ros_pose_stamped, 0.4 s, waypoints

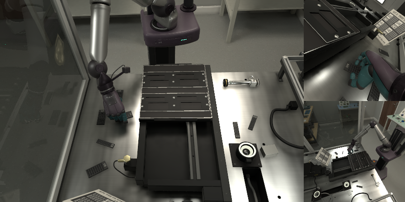R 531 -240 849, -4 17 -99, 98 20 -1, 16, tips 17 24 107, 17 68 108, 6 44 68, -10 40 60, -21 40 55. Base. Camera 1159 -148 1706, -63 3 -78, 12 99 -6
pose: {position: {x: 0.5312, y: -0.2396, z: 0.8489}, orientation: {x: -0.629, y: -0.773, z: -0.052, w: 0.069}}
gripper: {position: 0.0164}
thumb: {thumb_x: 0.0173, thumb_y: 0.0243, thumb_z: 0.1069}
index: {index_x: 0.0171, index_y: 0.0676, index_z: 0.1081}
middle: {middle_x: 0.0063, middle_y: 0.0438, middle_z: 0.0684}
ring: {ring_x: -0.0095, ring_y: 0.0401, ring_z: 0.0605}
little: {little_x: -0.0209, little_y: 0.0400, little_z: 0.0548}
base: {forward: 0.0000, left: 0.0000, turn_left: 0.000}

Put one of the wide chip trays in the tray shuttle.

pose: {position: {x: 0.5330, y: -0.2311, z: 0.9177}, orientation: {x: -0.633, y: -0.769, z: -0.054, w: 0.067}}
gripper: {position: 0.0014}
thumb: {thumb_x: 0.0172, thumb_y: 0.0312, thumb_z: 0.1039}
index: {index_x: 0.0181, index_y: 0.0586, index_z: 0.1041}
middle: {middle_x: 0.0063, middle_y: 0.0439, middle_z: 0.0635}
ring: {ring_x: -0.0105, ring_y: 0.0419, ring_z: 0.0567}
little: {little_x: -0.0210, little_y: 0.0410, little_z: 0.0522}
base: {forward: 0.0000, left: 0.0001, turn_left: 0.000}
